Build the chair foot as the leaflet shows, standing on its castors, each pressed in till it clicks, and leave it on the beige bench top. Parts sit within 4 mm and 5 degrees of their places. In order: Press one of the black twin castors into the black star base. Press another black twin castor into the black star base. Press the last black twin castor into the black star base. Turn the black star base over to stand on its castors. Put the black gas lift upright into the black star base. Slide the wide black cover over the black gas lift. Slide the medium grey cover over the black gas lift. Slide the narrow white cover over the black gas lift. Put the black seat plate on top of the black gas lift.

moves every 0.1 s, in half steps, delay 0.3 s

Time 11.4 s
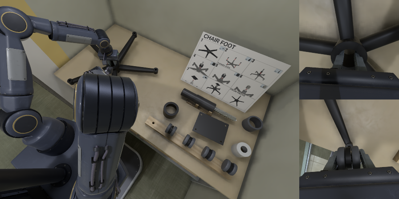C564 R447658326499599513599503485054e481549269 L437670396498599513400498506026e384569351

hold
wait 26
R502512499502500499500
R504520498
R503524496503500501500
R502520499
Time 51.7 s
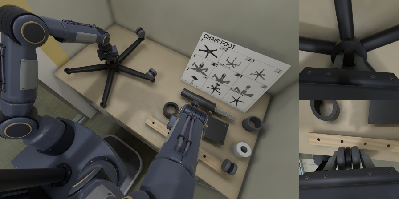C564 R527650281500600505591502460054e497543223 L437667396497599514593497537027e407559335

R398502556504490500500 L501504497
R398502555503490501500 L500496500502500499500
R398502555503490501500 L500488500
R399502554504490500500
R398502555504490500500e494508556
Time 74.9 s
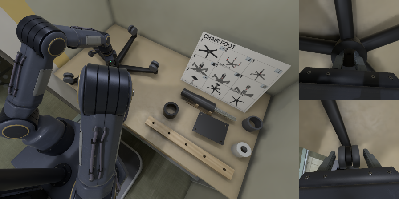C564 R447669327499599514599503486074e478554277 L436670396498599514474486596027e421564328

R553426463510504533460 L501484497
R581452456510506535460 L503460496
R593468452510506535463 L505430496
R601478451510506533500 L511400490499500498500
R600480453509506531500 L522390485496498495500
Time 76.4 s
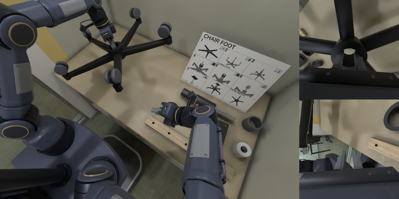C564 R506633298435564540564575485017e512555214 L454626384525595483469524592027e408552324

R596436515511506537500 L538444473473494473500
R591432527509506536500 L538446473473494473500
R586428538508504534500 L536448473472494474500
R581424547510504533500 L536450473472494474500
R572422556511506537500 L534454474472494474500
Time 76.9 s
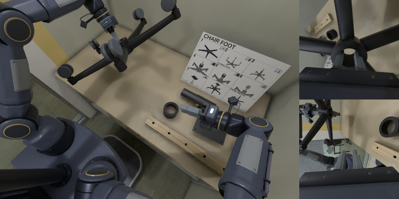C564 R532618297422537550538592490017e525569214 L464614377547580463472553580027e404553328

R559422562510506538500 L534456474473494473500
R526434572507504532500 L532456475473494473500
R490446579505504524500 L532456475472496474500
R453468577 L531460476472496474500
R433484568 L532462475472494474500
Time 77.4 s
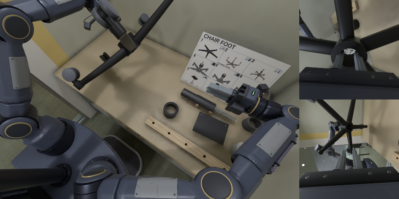C564 R552598310417507555508600498017e536587229 L475604370566556449483577562027e401554332

R422496558 L531464476472494474500
R416500557e489474496 L531466478472494474500
R417502554500500500500 L529474481472494476500
R415502555 L526478481474496475500
R417502554 L519482484480496481500
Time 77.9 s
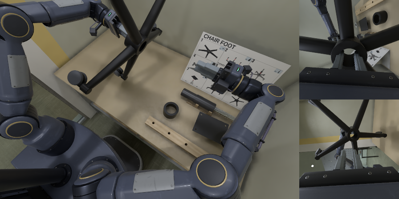C564 R538592328417500556500600500017e535586236 L483596364578525443499592539026e399555335

R418502551 L513486489487498486500
R422502549 L505488493491500491500
R428500544
R447500533 L497492499499500498500
R461500521
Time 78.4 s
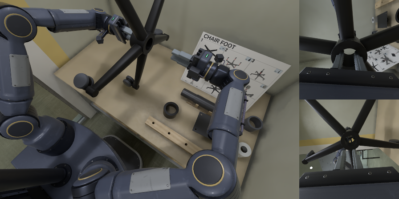C564 R518592342417500556500600500017e532581239 L490593361583502444513597522027e399558337

R480500510
hold
hold
L498492496
hold
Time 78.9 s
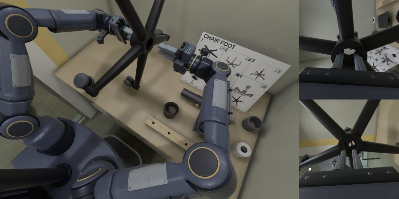C564 R508592349417500556500600500017e530579242 L490593361582502443513597522027e399558338

hold
hold
R496500497
hold
hold
R498500496
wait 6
R478504511501500502500
R460508524
R454508529503500501500
R460506526503500501500
R466504521
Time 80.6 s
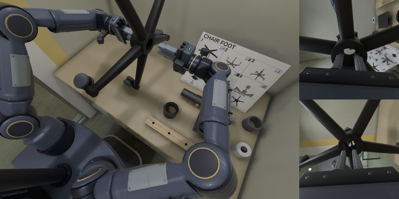C564 R507592349417499556499600500017e530579243 L490593361582502443513597522027e399558338

R467502519
R469500518500500500500
R469500515500500500519
R480500510
R494500501
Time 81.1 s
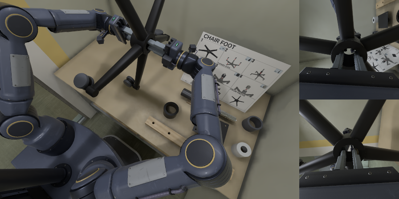C564 R497593356417498556498600501017e530580248 L490593361582502443513597522027e399558338

hold
hold
hold
hold
hold
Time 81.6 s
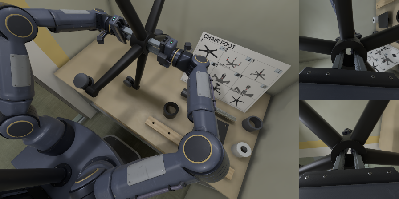C564 R493593359417498556498600501027e529580250 L490593361582502443513597522027e399558338

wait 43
R496500497
hold
hold
hold
hold
hold
hold
hold
L499492498498500496490
hold
hold
hold
L496496500
L478496511
L455496526499500498500
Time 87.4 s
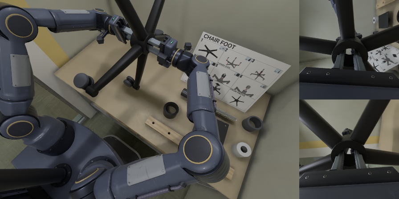C564 R493594359418498557499600501027e529580249 L490592361582501443514597522015e399558338

L425500534510508497500
R510498493 L399502534524520495500e478512519
L384508514539536494500e482512518
L386524494552548497500e470512521
L384530481558552496500e452506521
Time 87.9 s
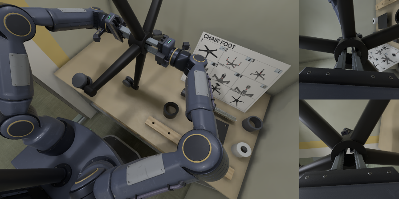C564 R491594359417499556499600500027e528579250 L483592364581502441515596524015e396558339

L382536478560554495500e451498509
L383538475560554495500e464484491
R497486499 L386538476558554496500e472472476
R492480502502498499500 L382540478561554497500e467462465
R485472505500494491500 L386538480561554497500
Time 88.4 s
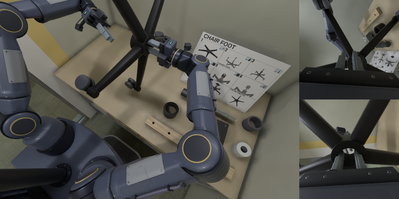C564 R493595359417502556501600499027e528579250 L454595363554529421537576553017e386559343

R478464509497492481500 L387536482560554495500
R474464511496492478500 L385536483560554495500
R473466513496492473500 L384536486561554497500
R473470513496492473500 L387532487561554497500
R476478514498492472500 L388530490561556497500
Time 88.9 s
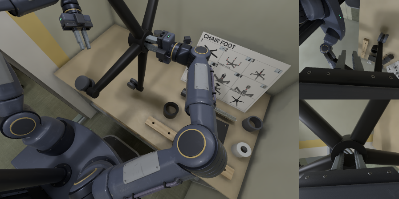C564 R491592360416512552511599495027e525574253 L427603358522567429568542561017e377549332

R478486513497492475500 L393528490560554495540
R478498513498492477500 L398524488560552495540
R478506515497494475500 L403522483559552493540
R478514513497492475500 L426516485551556491540
R479520512497492475500 L456510488541562484540
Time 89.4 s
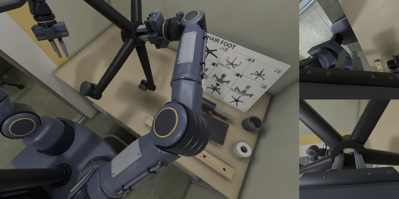C564 R484588363420544541543589487027e513566262 L399610356501595469593510535017e357539308

R482530513495492476500 L478506491535566481540
R482536513494492474500 L486504489534568479540
R481540511494492474500 L490504489532570480540
R480546510493490472500 L492502488532570480540
R483550511493490472500 L492502488532570480536
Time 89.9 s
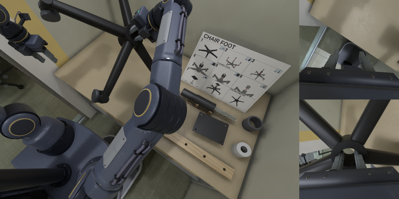C564 R479595367435569530569571485027e503565273 L383614353509599510598492484057e338542280

R483552511493490472500 L491500487532570480500e427562469
R483554511493492472500 L492502484531566481500
R482558509490492471500 L493500481529562481500
R482558509491492473500 L494500483524552486500
R485564510490490471500 L496502487521542488500
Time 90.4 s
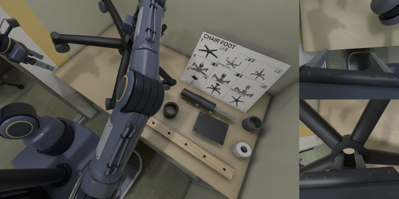C564 R474609371457589518588545486027e492566282 L381614351538589523569490428110e323553267

R485570510490490471500 L498502492512524492500
R485582510490490471500
R487590509492492475500 L500500496500502500500
R489588505493494481500
R494578501495498489500
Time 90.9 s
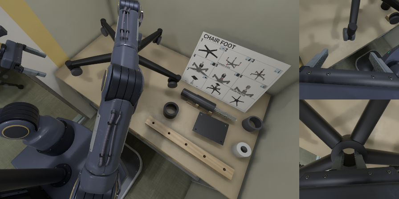C564 R470628374485599506598516491027e480571292 L379614348559579520532500405110e309568267

R498566496
R501542497
R503524496
R501508497
R500506496
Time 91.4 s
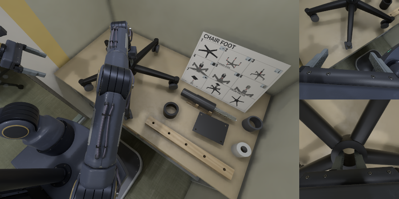C564 R467653376501600500600499495027e474579299 L379614347559579519531499405110e308568267

hold
hold
hold
hold
hold
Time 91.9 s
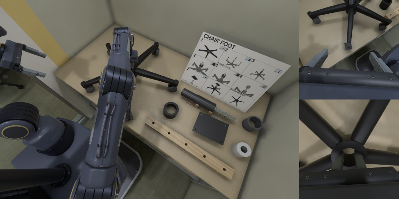C564 R467658376500600500600500495027e474581300 L379614347559579519531500405110e309568267

hold
hold
R499500498502498499490
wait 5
R501490497
R501462497
R508438485500496500500
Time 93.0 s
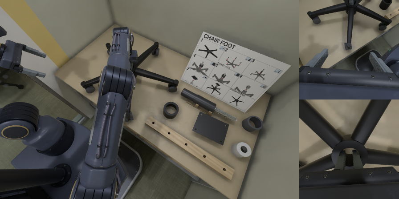C564 R467658376500600501600500496017e474581300 L379614347559579519531500405110e309568267

R524432457503488501500
R545442433507480501500e559418429
R562458423509474500500
R578470422507470501540
R583484428507470501540
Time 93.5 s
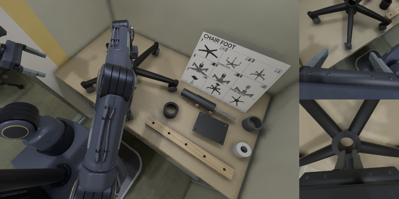C564 R470646371500600502600500501017e476573295 L379614347559579519531499405110e309568267

R594494436507472501540
R599504447507472501540
R608510456507472501536
R604516462507472501500
R608518465509472500500
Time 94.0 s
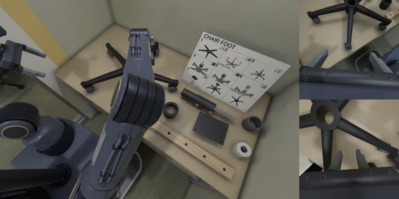C564 R491640353498599510596500527043e493559274 L379614347559579519531499405110e308568267

R608518465509472500500
R606518466508472503500
R608518465507472501500
R606518466509472500500
R606518466509472500500
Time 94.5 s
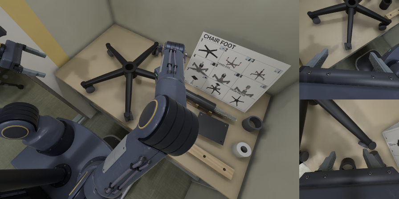C564 R519644344494598516587497550072e508561262 L379614347559579519531500405110e308568267

R606518466509472500500
R608520465509470500500
R603518465509472500500
R603522465507472501500
R598528463507476501500
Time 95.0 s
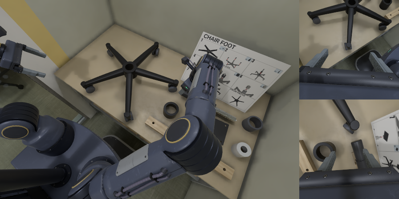C564 R547648335488597521571494570072e520570255 L380614347559579519531500405110e308568267

R589536463504484500500
R571536468
R551534473502498499500
R531524481
R515512490
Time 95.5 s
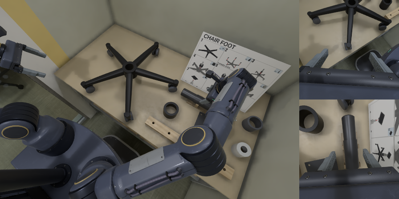C564 R571655326482596524556490582072e530585254 L380614347559579519531500405110e308568267

hold
hold
hold
hold
hold
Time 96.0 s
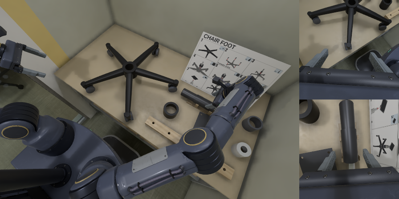C564 R577659323482595524556489582072e532592254 L380614347559579519531500405110e308568267

R498502501
R499502503
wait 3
R495526504
R492552511
R487570515
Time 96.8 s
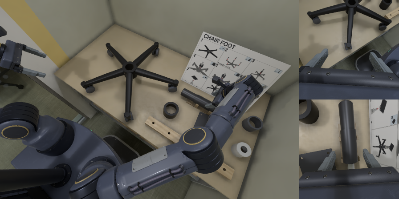C564 R577659323483595524556489582072e532592255 L380614347559579519531500405110e309568267

R487566515499500498500
R488560512
R492544511
R495524504
hold
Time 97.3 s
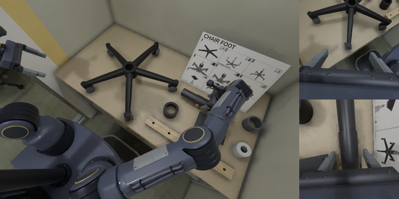C564 R575671326483596524556490582072e533597257 L380614347559579519531500405110e309568267

R499502498
R500500500500500500460
R500502500500500500460
R499502498500500500460
R499502498500500500460
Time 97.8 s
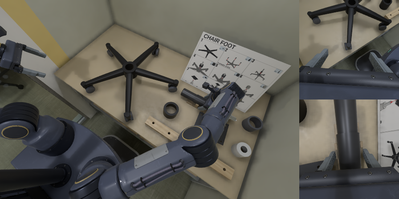C564 R574677328483596524556490582072e533600258 L380614347559579519531500405110e309568267

R499500498500500500460
R499500498500500500490
R499500498500500500490
R499500498500500500490
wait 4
R499470498
R496440497500498500500
R489402496502492490500e491434473
R482386495506484479500e484406454
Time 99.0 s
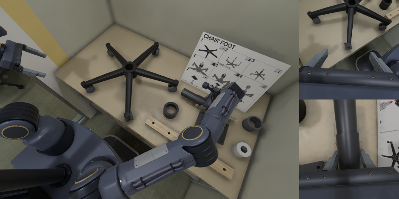C564 R574677328483596524556490582055e533600258 L380614347559579519531500405110e309568267

R471378492511474468500e471380441
R465382488513468463500e459378435
R460386486513466458500e450388433
R459388489513468458500
R453394494512466456500
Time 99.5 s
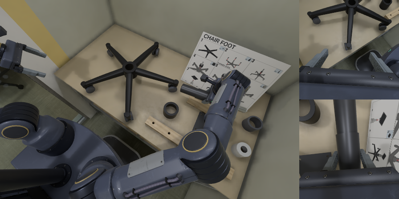C564 R570653326497597526541478588055e530582251 L380614347559579519531500405110e309567267

R445398502512466456500
R434410515513464454500
R425426524514464455500
R410444535512464456500
R405456542512466456500
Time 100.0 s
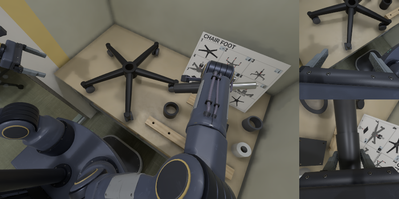C564 R558627326525589539500460592055e515557235 L380614347559579519531500405110e309568267

R397464548512464456500
R396468551512464456500
R398470550510466457500
R392470553512464456500
R395468549512466456500e490496525
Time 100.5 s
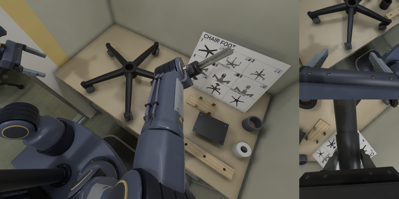C564 R535615336542570558455460580055e500545230 L380614347559579519531500405110e309568267

R393470550512466456500e499502534
R394472552512466456500e501506542
R391476555511464454500 L499502498
R398484559511468459500
R401496562508474467500
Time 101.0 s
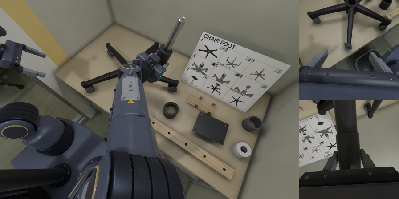C564 R508607350545545577421479558055e495543236 L380614347559579519532500405110e309567267

R404510567506484481500
R410520566
R423526562502498499500
R436528556
R454524543
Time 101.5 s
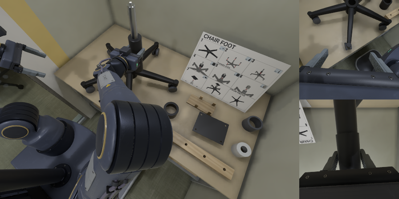C564 R482607366537528589408499538055e494547255 L379614347559579519532500405110e309567267

R468516529
R485506514
hold
hold
hold
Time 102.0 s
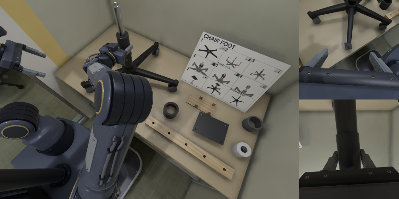C564 R468613378536528589407499538055e487554273 L379614347559579519532500405110e309567267

hold
R499498498501500497500
R499504498503500496500
R501512497
R500520496504500498500
R501520497
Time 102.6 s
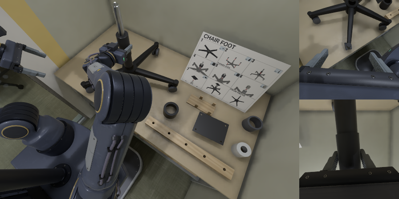C564 R468613379536528589407500538055e487555274 L379614347559579519531500405110e309567267

R499520498
R501518497
R500526496e505516515
R501538497e506524522
R500550500
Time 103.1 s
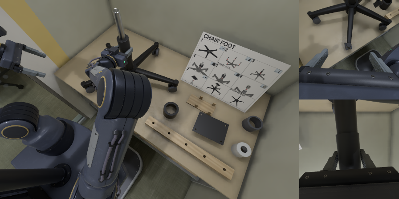C564 R468619379537526589408501538055e487557277 L379614347559579519531500405110e309567267

R499560498
R501562497
R501554497
R501540497
R499528498
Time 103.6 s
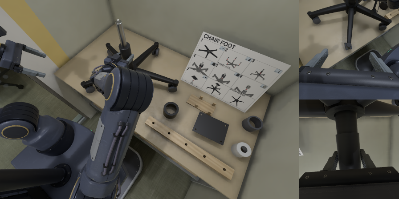C564 R468631379537526589407501538055e487563283 L379614347559579519531500405110e309568267

R501520497
hold
hold
hold
R501498497
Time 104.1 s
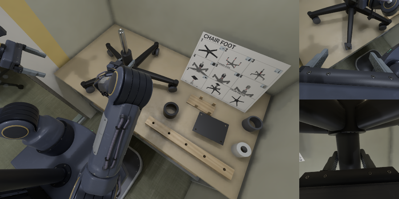C564 R468639379537526589407500538055e487569288 L379614347559579519531500405110e309568267

hold
hold
hold
R499500498500500500520
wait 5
R497502488500500500531
